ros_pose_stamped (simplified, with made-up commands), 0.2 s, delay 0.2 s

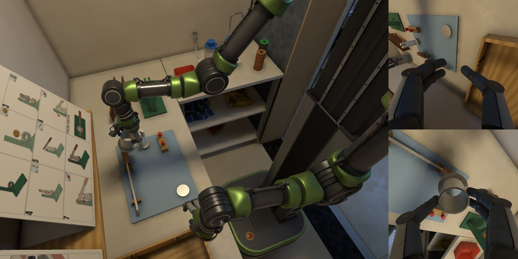R 641 -267 206, 23 -20 -95, 57 -77 30, 48, tips 0 -33 145, 12 32 147, -12 32 147. L 499 121 198, 20 -56 -80, 6 83 -56, 28, tips 0 23 145, 12 -22 147, -12 -22 147. Base. Camera 553 363 993, -18 -58 -80, -94 33 -2
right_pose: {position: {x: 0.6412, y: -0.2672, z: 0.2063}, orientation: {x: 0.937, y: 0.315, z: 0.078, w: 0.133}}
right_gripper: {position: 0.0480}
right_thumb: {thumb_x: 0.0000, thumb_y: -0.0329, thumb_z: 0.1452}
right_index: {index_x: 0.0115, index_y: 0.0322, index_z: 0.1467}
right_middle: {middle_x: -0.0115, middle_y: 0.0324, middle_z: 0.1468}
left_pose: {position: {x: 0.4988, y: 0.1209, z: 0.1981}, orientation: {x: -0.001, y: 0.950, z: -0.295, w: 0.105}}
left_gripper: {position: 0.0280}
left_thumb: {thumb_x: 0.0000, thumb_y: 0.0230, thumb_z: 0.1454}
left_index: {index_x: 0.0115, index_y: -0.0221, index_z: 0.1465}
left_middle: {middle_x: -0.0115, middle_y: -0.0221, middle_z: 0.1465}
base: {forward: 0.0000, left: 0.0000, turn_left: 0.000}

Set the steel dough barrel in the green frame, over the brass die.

right_pose: {position: {x: 0.6870, y: -0.3965, z: 0.2131}, orientation: {x: 0.820, y: 0.544, z: 0.053, w: 0.172}}
right_gripper: {position: 0.0331}
right_thumb: {thumb_x: 0.0000, thumb_y: -0.0168, thumb_z: 0.1418}
right_index: {index_x: 0.0115, index_y: 0.0189, index_z: 0.1441}
right_middle: {middle_x: -0.0115, middle_y: 0.0191, middle_z: 0.1442}
left_pose: {position: {x: 0.4984, y: 0.1209, z: 0.1983}, orientation: {x: -0.001, y: 0.950, z: -0.295, w: 0.105}}
left_gripper: {position: 0.0285}
left_thumb: {thumb_x: 0.0000, thumb_y: 0.0234, thumb_z: 0.1453}
left_index: {index_x: 0.0115, index_y: -0.0224, index_z: 0.1466}
left_middle: {middle_x: -0.0115, middle_y: -0.0224, middle_z: 0.1466}
